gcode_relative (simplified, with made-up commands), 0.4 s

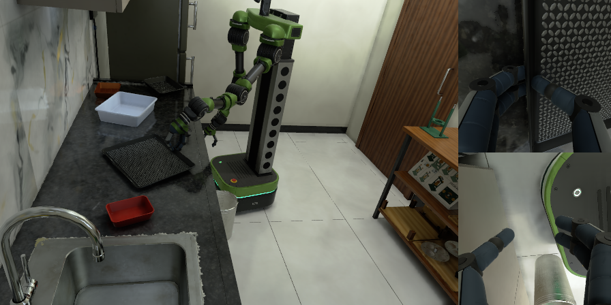R 260 -150 426, 0 0 -100, -96 26 0, 50, tips 0 -34 145, 12 33 147, -12 33 146. L 770 622 888, 24 4 -97, 95 19 25, 0, tips 0 5 141, 12 -10 146, -12 -9 146. Base. Camera 1167 1980 1709, -40 -77 -50, -91 40 11

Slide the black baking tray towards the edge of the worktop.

T1 G91 G1 X0.0 Y0.0 Z0.0 A0.0 B0.0 C0.0 S50.3
T2 G91 G1 X-74.0 Y-4.6 Z-0.1 A-0.2 B0.5 C-19.5 S0.0
T2 M100 (index) 0.0 1.7 -1.1
